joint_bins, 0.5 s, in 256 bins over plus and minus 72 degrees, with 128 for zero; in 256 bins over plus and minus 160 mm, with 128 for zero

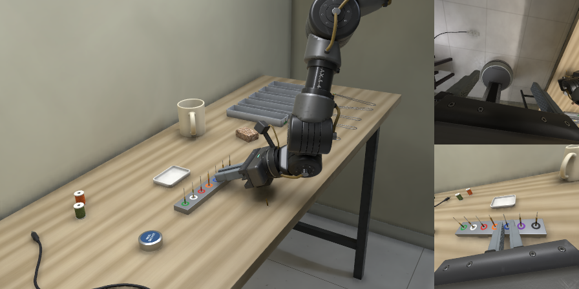R joints 57 33 -125 53 -60 -60 32, 489 -626 31, 27 -89 -38, -96 -29 0, 12. L joints 125 -15 -131 85 -41 37 -166, 510 -53 366, 0 0 -100, 0 -100 0, 110. Torso joints 885. Camera 1218 -20 562, -69 -58 -43, -63 78 -5

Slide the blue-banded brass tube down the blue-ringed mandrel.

132 133 142 149 98 119 148 116 128 128 128 128 128 128 128 255 128
